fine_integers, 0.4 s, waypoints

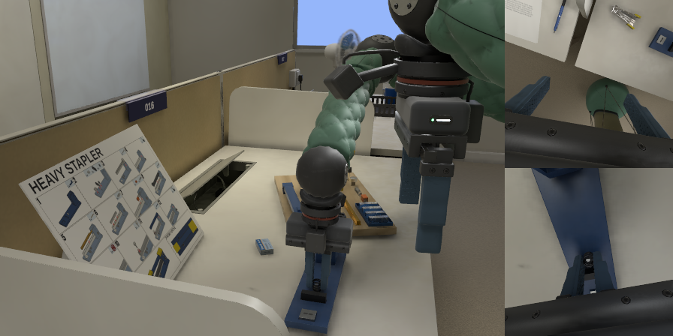R 691 50 38, 0 0 -100, -99 13 0, 15. L 589 372 310, 0 0 -100, 0 -100 0, 110. Camera 678 847 500, 16 -94 -30, -99 -16 0
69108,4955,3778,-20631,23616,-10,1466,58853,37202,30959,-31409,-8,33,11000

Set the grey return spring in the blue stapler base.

69088,4964,3820,-20633,23617,11,2766,58857,37198,30959,-31400,-8,18,11000
